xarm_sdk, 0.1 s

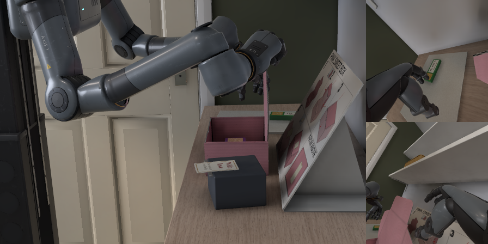R 559 -216 288, 24 82 -52, 52 34 78, 46, tips 17 3 124, 27 88 125, 6 44 75, -13 40 67. L 542 238 112, 0 -1 -100, -73 -68 1, 70, tips 16 -4 124, 27 -90 125, 6 -90 124, -16 -90 121. Base. Camera 494 -1453 506, -9 96 -27, 100 8 -5
right.set_servo_cartesian([558.9, -215.5, 288.1, 123.6, -20.2, 150.5])
right.set_gripper_position(409)
right.move_thumb(16.9, 3.4, 123.8)
right.move_index(27.3, 88.4, 125.4)
right.move_middle(5.6, 43.8, 75.1)
right.move_ring(-13.1, 40.4, 66.7)
left.set_servo_cartesian([542.5, 238.2, 112.1, 179.7, -0.1, -47.1])
left.set_gripper_position(615)
left.move_thumb(16.3, -3.7, 124.0)
left.move_index(27.5, -89.7, 124.9)
left.move_middle(5.6, -89.8, 124.5)
left.move_ring(-16.4, -89.7, 121.4)
base.move(0.0, 0.0, 0.0)

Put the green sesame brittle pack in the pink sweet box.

right.set_servo_cartesian([559.2, -215.2, 288.0, 123.6, -20.2, 150.5])
right.move_thumb(17.0, 3.4, 123.8)
right.move_index(27.5, 87.9, 125.2)
right.move_ring(-13.2, 40.5, 66.7)
left.set_servo_cartesian([583.6, 264.8, 106.0, 180.1, 0.1, -34.6])
left.move_thumb(16.4, -3.7, 124.0)
left.move_index(27.8, -89.0, 124.8)
left.move_middle(5.6, -89.2, 124.5)
left.move_ring(-16.7, -89.9, 121.4)
